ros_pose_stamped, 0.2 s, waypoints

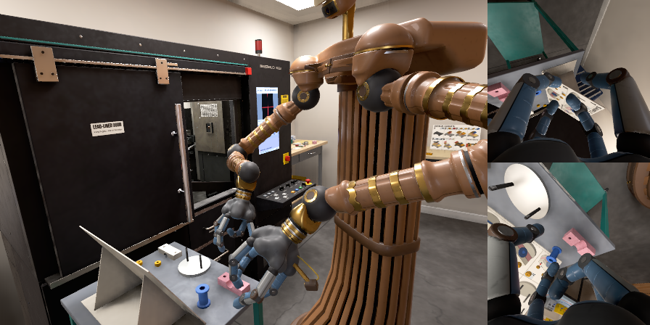R 533 61 981, 35 23 -91, -58 82 -2, 130, tips 0 -75 179, -26 0 113, 0 75 179, -43 0 179. L 570 383 1057, 70 -11 -71, 16 99 0, 71, tips 0 45 179, 33 0 179, 0 -45 179, -6 0 163. Base. Camera 665 937 1492, -22 -95 -22, -97 23 -5
right_pose: {position: {x: 0.5329, y: 0.0608, z: 0.9806}, orientation: {x: -0.299, y: 0.930, z: 0.057, w: 0.205}}
right_gripper: {position: 0.1298}
right_thumb: {thumb_x: 0.0000, thumb_y: -0.0749, thumb_z: 0.1788}
right_index: {index_x: -0.0258, index_y: 0.0000, index_z: 0.1131}
right_middle: {middle_x: 0.0000, middle_y: 0.0745, middle_z: 0.1790}
right_ring: {ring_x: -0.0429, ring_y: 0.0000, ring_z: 0.1791}
left_pose: {position: {x: 0.5696, y: 0.3835, z: 1.0570}, orientation: {x: 0.073, y: 0.921, z: -0.030, w: 0.381}}
left_gripper: {position: 0.0706}
left_thumb: {thumb_x: 0.0000, thumb_y: 0.0451, thumb_z: 0.1787}
left_index: {index_x: 0.0328, index_y: 0.0000, index_z: 0.1792}
left_middle: {middle_x: 0.0000, middle_y: -0.0450, middle_z: 0.1789}
left_ring: {ring_x: -0.0061, ring_y: 0.0000, ring_z: 0.1633}
base: {forward: 0.0000, left: 0.0000, turn_left: 0.000}

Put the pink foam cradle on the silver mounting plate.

right_pose: {position: {x: 0.5275, y: 0.0959, z: 0.9597}, orientation: {x: -0.303, y: 0.928, z: 0.065, w: 0.207}}
right_thumb: {thumb_x: 0.0000, thumb_y: -0.0751, thumb_z: 0.1787}
right_index: {index_x: -0.0257, index_y: 0.0000, index_z: 0.1134}
right_middle: {middle_x: 0.0000, middle_y: 0.0752, middle_z: 0.1794}
right_ring: {ring_x: -0.0426, ring_y: 0.0000, ring_z: 0.1790}
left_pose: {position: {x: 0.5698, y: 0.3834, z: 1.0569}, orientation: {x: 0.073, y: 0.921, z: -0.030, w: 0.381}}
left_gripper: {position: 0.0708}
left_index: {index_x: 0.0326, index_y: 0.0000, index_z: 0.1792}
left_middle: {middle_x: 0.0000, middle_y: -0.0452, middle_z: 0.1788}
left_ring: {ring_x: 0.0060, ring_y: 0.0000, ring_z: 0.1527}
base: {forward: -0.0001, left: 0.0000, turn_left: 0.001}
